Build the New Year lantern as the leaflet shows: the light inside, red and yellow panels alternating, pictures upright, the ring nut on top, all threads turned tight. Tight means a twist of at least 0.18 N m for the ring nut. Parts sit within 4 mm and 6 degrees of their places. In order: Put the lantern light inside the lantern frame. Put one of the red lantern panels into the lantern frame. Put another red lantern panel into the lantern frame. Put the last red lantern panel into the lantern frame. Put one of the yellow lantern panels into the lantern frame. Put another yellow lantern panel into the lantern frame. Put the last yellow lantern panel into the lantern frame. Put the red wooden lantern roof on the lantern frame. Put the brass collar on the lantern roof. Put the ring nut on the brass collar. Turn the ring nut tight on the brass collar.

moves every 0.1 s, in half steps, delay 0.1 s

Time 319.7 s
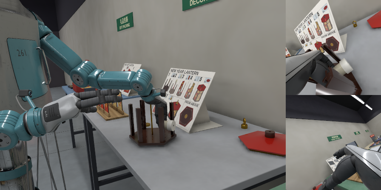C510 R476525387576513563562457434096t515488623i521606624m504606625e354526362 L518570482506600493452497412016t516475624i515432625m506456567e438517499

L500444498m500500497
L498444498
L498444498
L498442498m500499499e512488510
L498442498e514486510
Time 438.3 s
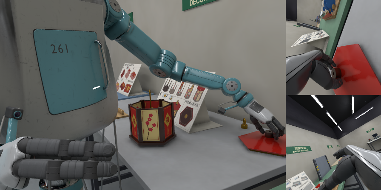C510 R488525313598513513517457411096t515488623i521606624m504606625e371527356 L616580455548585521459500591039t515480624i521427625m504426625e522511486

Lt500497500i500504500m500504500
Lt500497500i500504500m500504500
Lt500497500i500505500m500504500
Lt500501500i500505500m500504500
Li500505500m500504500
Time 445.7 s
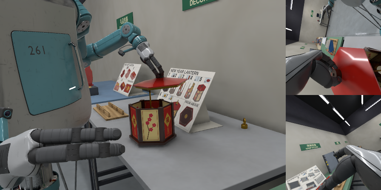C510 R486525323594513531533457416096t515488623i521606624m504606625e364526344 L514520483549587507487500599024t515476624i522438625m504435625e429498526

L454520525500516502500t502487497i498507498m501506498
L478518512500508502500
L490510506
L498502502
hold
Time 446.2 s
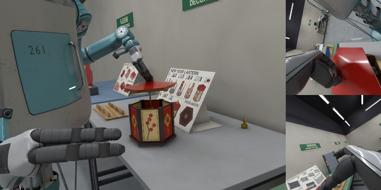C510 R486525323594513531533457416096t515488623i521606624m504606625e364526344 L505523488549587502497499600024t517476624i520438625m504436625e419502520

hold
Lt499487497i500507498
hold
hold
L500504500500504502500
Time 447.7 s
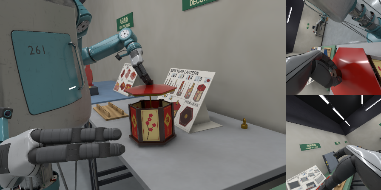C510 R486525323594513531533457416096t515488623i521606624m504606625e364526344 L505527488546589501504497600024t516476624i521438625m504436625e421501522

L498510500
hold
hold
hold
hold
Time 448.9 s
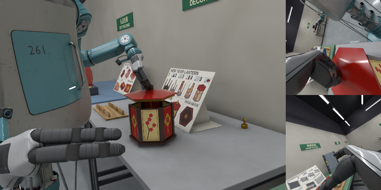C510 R486525323594513531533457416096t515488623i521606624m504606625e364526344 L505533488546589500503498600024t516476624i521438625m504436625e419503520

L500526500
L500520500
L500516500
L500514500
L500514500t499490498i500505499m501505498
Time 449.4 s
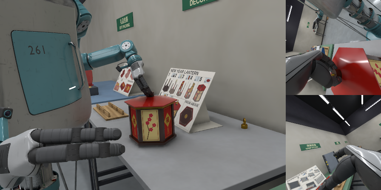C510 R486525323594513531533457416096t515488623i521606624m504606625e364526344 L505540488546589500502498600024t516476624i521438625m504436625e418505518

Lt500497500i500502500m500502500
Lt500501500i500499500m500499500
Lt500501500
Lt500501500i500498500m500498500
Lt500502500i500497500m500497500
Lt500505500i500492500m500492500
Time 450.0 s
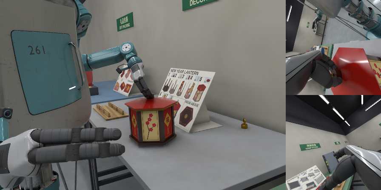C510 R486525323594513531533457416096t515488623i521606624m504606625e364526344 L505541488546589500502498600028t516478624i521436625m504434625e418506517

Lt500508500i500488500m500491500
Lt500505500
Lt500501500m500496500
hold
hold
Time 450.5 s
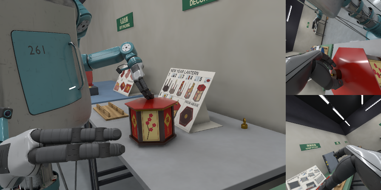C510 R486525323594513531533457416096t515488623i521606624m504606625e364526344 L505542488546589501502498600045t516484624i521424625m504424625e418506517

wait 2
L500486500
L500472500
L500464500
L500466498
L500478500
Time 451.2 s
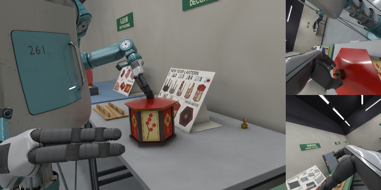C510 R486525323594513531533457416096t515488623i521606624m504606625e364526344 L505537488546589500502498600044t516483624i521424625m504424625e418504519

hold
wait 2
Li500498500m500501500
Lt499507501i499491501m500510495
Lt499517501i497481501m501523480
Lt500525500i496478500m501530461
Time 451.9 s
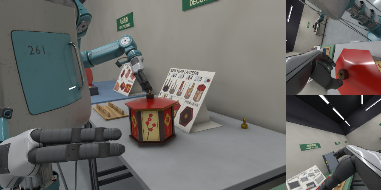C510 R486525323594513531533457416096t515488623i521606624m504606625e364526344 L505534488546589501502498600046t515484625i521421626m504426625e419504519

Lt500523498i495479497m502522457
Li498488497m501510473
Li498495498m501503489
Lm500501494
Lm500500495
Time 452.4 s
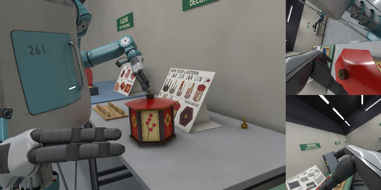C510 R486525323594513531533457416096t515488623i521606624m504606625e364526344 L505534488546589501502498600071t515511623i516395624m506456579e419504519

L502494506498498500500t500491501i500504501
L508486520498496502500t500485501i500510501
L517480540500488506500t500485499i500515500
L525482564498480512500t500488494i500514495
L528486583496472514500t500489488i500513488
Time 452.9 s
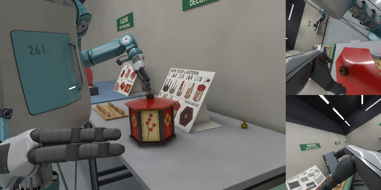C510 R486525323594513531533457416096t515488623i521606624m504606625e364526344 L507532492544590502498499600053t515499624i515405625m506456574e421503521

L524494596496470516500t501490490i500509493
L518502602496468516500t500495499i500505498m500500499
L510512604494468518500t500500497i500501495m500500501e516480518
L498526598492470516500t500499496i500499499m500500501e510486512
L486544590492470516500t500495494i500503499m500500499e502494504
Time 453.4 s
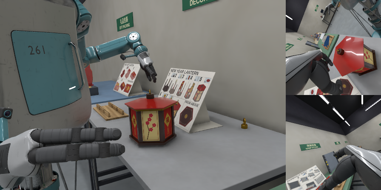C510 R486525323594513531533457416096t515488623i521606624m504606625e364527344 L512532519527596507470502595034t515487615i515420614m506456574e427498526

L477562574492470516500t500499495i500501495m500500499e496504496
L473580555492472516500t500501501i500502498e492512490
L471594535492472514500t500499502i500504498m500500498
L474600518494474514500t500501501i500499500m500500501
L478602508494476512500t500497499i500502499m500500499
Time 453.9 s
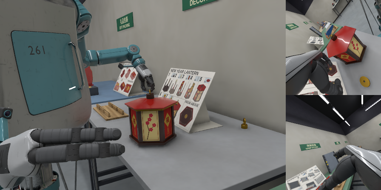C510 R486525323594513531533457416096t515488623i521606624m504606625e364526344 L506549534514599504448503585032t515486611i515421612m506456573e427500525

L484602504494476512500t500495498i501504498m500500497
L488602502494478512500t500501500i500499500m500500501
L494600500496482510500t500499499i500501499m500500501
L496588498498486506500t500504500i500497500m500500503
L498564498498492504500t500499499i500501499m500500499
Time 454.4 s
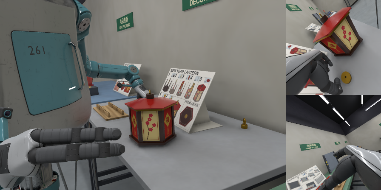C510 R486525323594513531533457416096t515488623i521606624m504606625e364526344 L502576535502600500432501573029t515483610i516423611m506457573e430509519

L498538500500496502500t500496499i500504498m500500497
L500516500t500494499i500505498
L500504500t500503498i500497499m500500502
Lt500505499
hold
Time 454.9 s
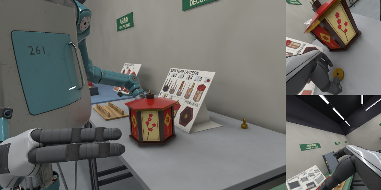C510 R486525323594513531533457416096t515488623i521606624m504606625e364526344 L501585535500600500429500570026t515482608i516425609m506457572e433512517

hold
hold
hold
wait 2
L500514500
L500528500500502500500
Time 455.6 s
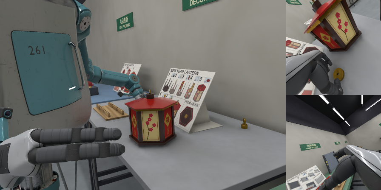C510 R486525323594513531533457416096t515488623i521606624m504606625e364526344 L501585535500600500429500570032t515485608i516421609m506456574e433512517

L502532500
L502526502
L502520500
L500516500
L500510500
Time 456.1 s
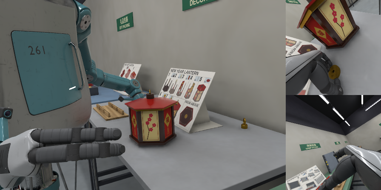C510 R486525323594513531533457416096t515488623i521606624m504606625e364526344 L502592535500600500429500571032t515485608i516421609m506456574e437515515

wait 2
Lt500497499i500503499
Lt501495499i501505499
hold
Lt501495499i501505500
Lt501495500i500505501
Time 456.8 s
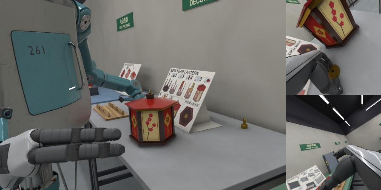C510 R486525323594513531533457416096t515488623i521606624m504606625e364526344 L502592535500600500429500571026t516482607i517425607m506456574e437515515

hold
Lt500501500i500501500
Lt500499499i500502499m500500498
Lt500498499m500500497
L498498500t500497499i500503499
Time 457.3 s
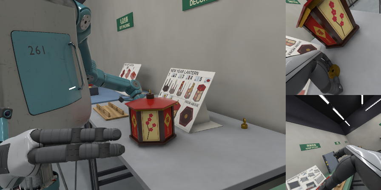C510 R486525323594513531533457416096t515488623i521606624m504606625e364526344 L502593535500600500429501571023t516480606i517428607m506456573e437515515

L498492500t500497500i500504500m500500497
L500486500t500497499m500500497
L500484500m500500497
L500486500t500496499m500500497
L500488500
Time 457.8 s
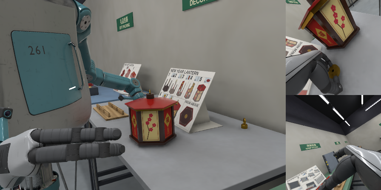C510 R486525323594513531533457416096t515488623i521606624m504606625e364526344 L502590535500600500429500571022t516479606i517428608m506456569e436514516

L500492500m500500497
hold
hold
Li501505498m500499499
hold
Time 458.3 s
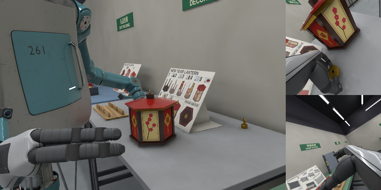C510 R486525323594513531533457416096t515488623i521606624m504606625e364526344 L502589535500600500429500571021t516479606i517429608m506456565e435514516

L500490500
L500470500500498502500
L502444500500496502500
L502418498498494502500e464466521
L504402494498492502500
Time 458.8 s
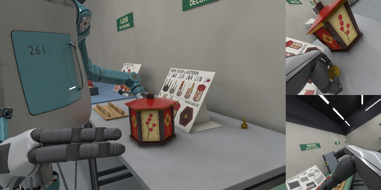C510 R486525323594513531533457416096t515488623i521606624m504606625e364526344 L502580535499600500428500569022t516479607i517429607m506455565e432512517

L508394490498492502500
L512394484498494504500
L518396476498496504500
L521400464498498502500
L525408448496502502500
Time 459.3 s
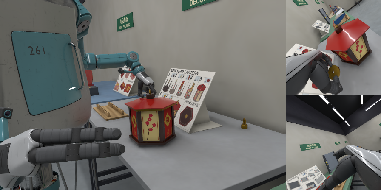C510 R486525323594513531533457416096t515488623i521606624m504606625e364527344 L505553531497600499424498565022t516479607i517429607m506455565e425502523

L527420431496504502500
L526434419498508500500e518504504
L520448410498510500500e520512498
L512458402498514500500
L502472396498516502500
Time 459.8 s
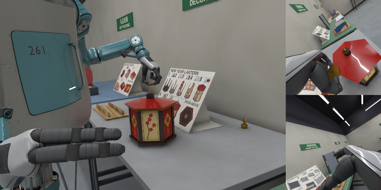C510 R486525323594513531533457416096t515488623i521606624m504606625e364526344 L510534508496600498429498571022t516479607i517429607m506455565e429500525

L492486396498516500500
L486504414498514500500
L487520442498510500500
L491522470
L496512490
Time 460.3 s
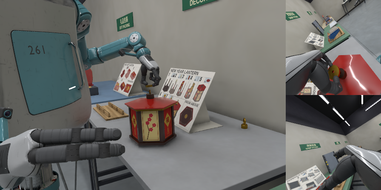C510 R486525323594513531533457416096t515488623i521606624m504606625e364526344 L508535489495600498437498578022t516479607i517429607m506455565e430501525

L498504498
hold
hold
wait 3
L500500500504500502500
L500500500508500506500
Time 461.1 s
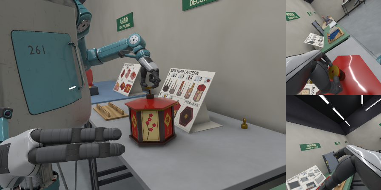C510 R486525323594513531533457416096t515488623i521606624m504606625e364526344 L508536489495600498437499578022t516479607i517429607m506455565e429501524

L500500498508502508500
L500500498508500508500
L500502498508500506500
L498502498508500506500
hold
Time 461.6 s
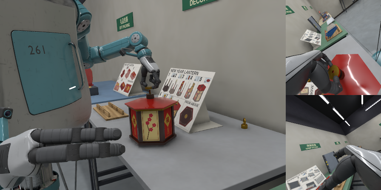C510 R486525323594513531533457416096t515488623i521606624m504606625e364526344 L507536489489599505438490577022t516479607i517429607m506455565e433499527

L500500500502500502500
hold
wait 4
L500500498
hold
L500502498
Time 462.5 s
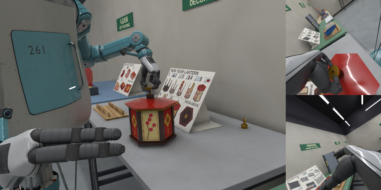C510 R486525323594513531533457416096t515488623i521606624m504606625e364526344 L507536489487599507438486577022t516479607i517429607m506455565e434498527

L500504500
L500506500
L500508500
L500510500
L500510500
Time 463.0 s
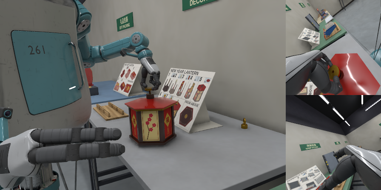C510 R486525323594513531533457416096t515488623i521606624m504606625e364526344 L507537488487599507438487577022t516479607i517429607m506455565e434498527

L500506500
hold
hold
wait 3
L500506500
L500510500498500502500
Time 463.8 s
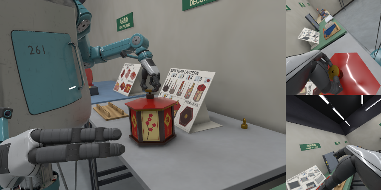C510 R486525323594513531533457416096t515488623i521606624m504606625e364526344 L507539489487599507438486577022t516479607i517429607m506455565e434499527

L500512500
L500512500i500503500
Lt500499500i500501500
L500504500t500501500i500499500
Lt500502500
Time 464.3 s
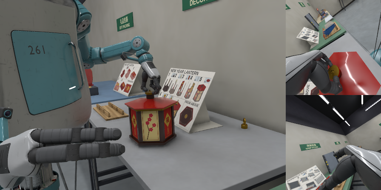C510 R486525323594513531533457416096t515488623i521606624m504606625e364526344 L507541488486599506438487577022t516479607i517429608m506455565e434499527

Lt500503500i500498500
Lt499503500i500497500
Lt499506502i499494501m500500501
Li499494501m500501505
Lt500503501m500501507
Lm500501507
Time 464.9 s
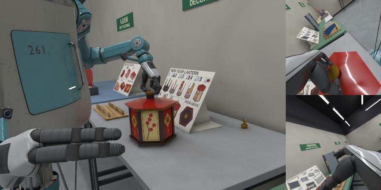C510 R486525323594513531533457416096t515488623i521606624m504606625e364526344 L507542488486599506438487577031t515485608i516423608m506456566e434499527

hold
Lm500500503
hold
hold
L500488500
L500472500
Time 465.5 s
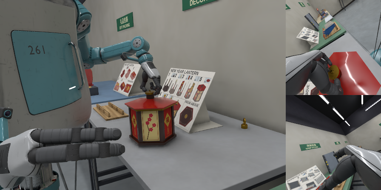C510 R486525323594513531533457416096t515488623i521606624m504606625e364526344 L507541488486599506438487577032t516486608i516421608m506457574e434499527

L500456500
L500450500
L500454500
L500466500
L500482500
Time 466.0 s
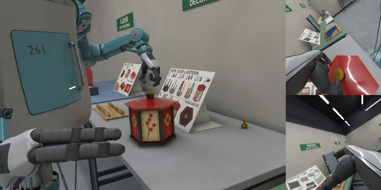C510 R486525323594513531533457416096t515488623i521606624m504606625e364526344 L507531489487599506438487577032t516486608i516421608m506457574e435497528

hold
hold
L500500500
hold
B502502495
B508506482
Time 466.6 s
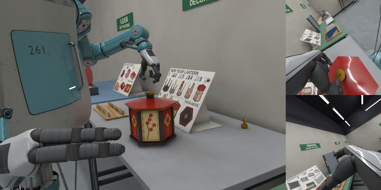C510 R486525323594513531533457416096t515488623i521606624m504606625e364526344 L507529488486599506438487577032t516486608i516421608m506457574e436497528

B516512465
B524516450
B528519441
B529520438
B526518443
